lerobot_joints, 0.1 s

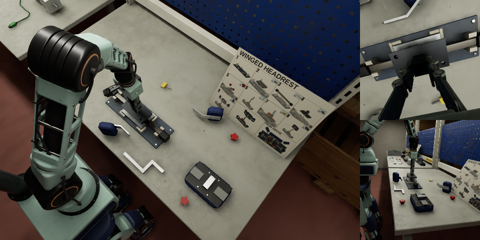R joints 3 29 30 123 -24 34 44, 399 153 960, 0 0 -100, -1 100 0, 27. Torso joints 435. Base. Camera 165 -324 1830, 33 30 -90, 68 -73 0
{"j1.pos": 3.1, "j2.pos": 28.8, "j3.pos": 29.6, "j4.pos": 122.5, "j5.pos": -24.3, "j6.pos": 34.4, "j7.pos": 43.5, "grip.pos": 19, "t1.pos": 435.3, "forward.pos": 0.0, "left.pos": 0.0, "turn_left.pos": 0.0}

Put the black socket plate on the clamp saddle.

{"j1.pos": 2.6, "j2.pos": 29.3, "j3.pos": 29.1, "j4.pos": 122.7, "j5.pos": -24.8, "j6.pos": 33.8, "j7.pos": 43.9, "grip.pos": 0, "t1.pos": 435.4, "forward.pos": 0.0, "left.pos": 0.0, "turn_left.pos": 0.0}
